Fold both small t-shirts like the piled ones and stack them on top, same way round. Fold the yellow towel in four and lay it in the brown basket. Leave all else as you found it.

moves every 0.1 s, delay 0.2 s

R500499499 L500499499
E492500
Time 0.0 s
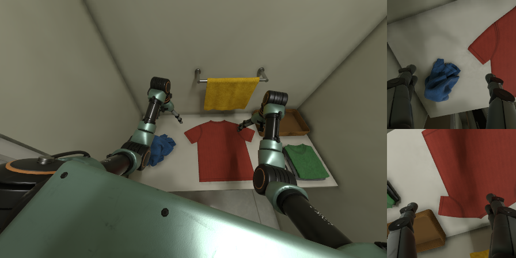C556 R582651348500600500405500530126t500425646i512574647m488574647e563610272 L464651372500600500595500470126t500575645i512426647m488426647e443618299 E517556

E472499
E441497
E408495
E377494
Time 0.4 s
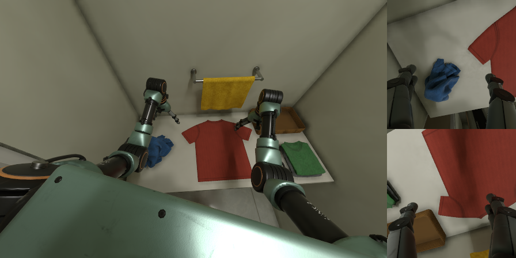C556 R576651352500600500403500524126t500425646i512574647m488574647e561610276 L456651370500600500597500476126t500575645i512426647m488426647e440617295 E513556

E356493
E342493
E340493
E348493
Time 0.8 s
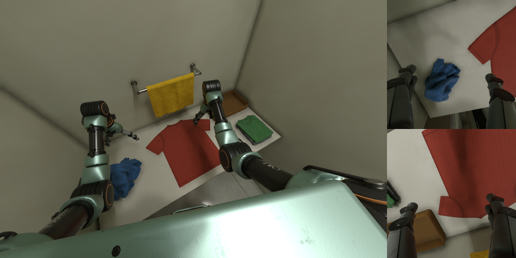C554 R509652374500600500403500475126t500425646i512574647m488574647e532611300 L395652332500600500597500525126t500575645i512426647m488426647e417618259 E485554

E366494
E393495
E428496
hold
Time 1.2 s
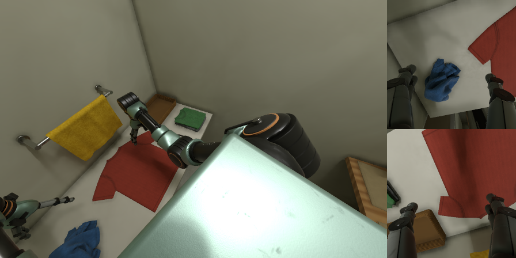C552 R424652353500600500436500423126t500425646i512574647m488574647e487611306 L357652252500600500564500577126t500575645i512426647m488426647e417618205 E449553

hold
hold
hold
hold
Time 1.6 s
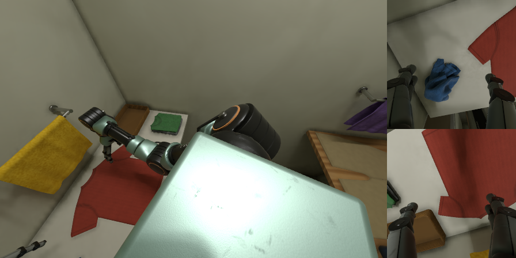C552 R403653337500600500452500412126t500425646i512574647m488574647e473612303 L356653225500600500548500588126t500575645i512426647m488426647e423619191 E438552

hold
hold
E505500
E518501
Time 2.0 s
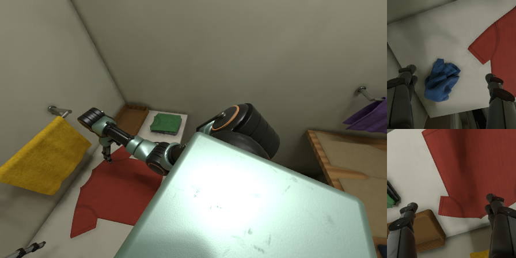C552 R403653336500600500452500412126t500425646i512574647m488574647e473612303 L356653225500600500548500588126t500575645i512426647m488426647e423619190 E438552

E540501
E566502
E593502
E617503
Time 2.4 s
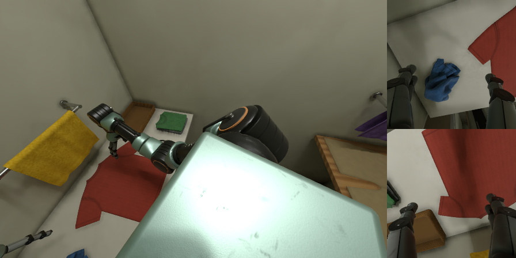C552 R412653345500600500444500417126t500425646i512574647m488574647e479611305 L356652238500600500556500583126t500575645i512426647m488426647e420619197 E443552

E638503
E656503
E671503
E680504
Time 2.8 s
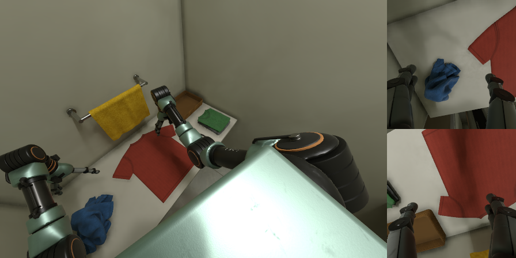C553 R475652372500600500412500453126t500425646i512574647m488574647e516611306 L375652304500600500588500548126t500575645i512426647m488426647e413618238 E471553

E684504
E684504
E680504
E671504
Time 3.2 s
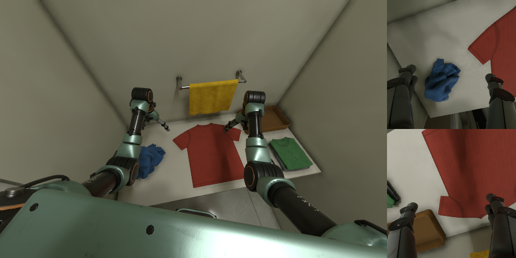C554 R577652351500600500403500525126t500425646i512574647m488574647e561611275 L457652369500600500597500475126t500575645i512426647m488426647e440618296 E514554

E658503
E641503
E620502
E594502
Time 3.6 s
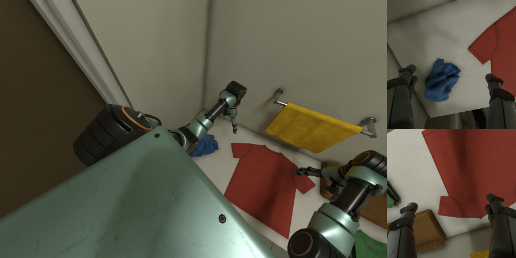C554 R636652271500600500443500582126t500425646i512574647m488574647e574611224 L557652363500600500557500418126t500575645i512426647m488426647e496618319 E555554

E567501
E540501
hold
hold
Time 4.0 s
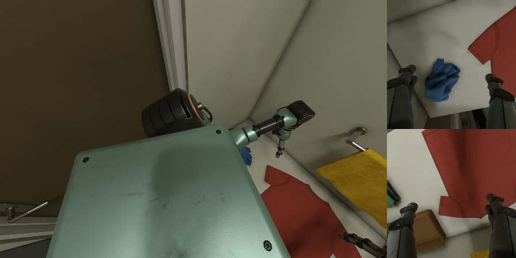C555 R640652215500600500480500598126t500425646i512574647m488574647e565611195 L603652331500600500520500402126t500575645i512426647m488426647e529618313 E578555

hold
hold
hold
hold
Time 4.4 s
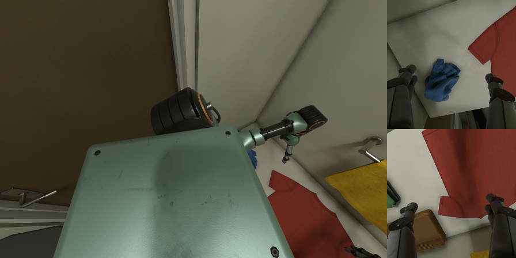C555 R639652209500600500484500599126t500425646i512574647m488574647e563611193 L608652326500600500516500401126t500575645i512426647m488426647e533618312 E580555

E498500
E485500
E459501
E426502
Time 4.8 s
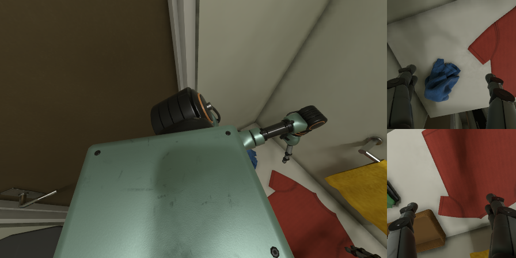C555 R639652210500600500484500599126t500425646i512574647m488574647e563611193 L607652326500600500516500401126t500575645i512426647m488426647e533618312 E580555

E394503
E366504
E350504
E342504
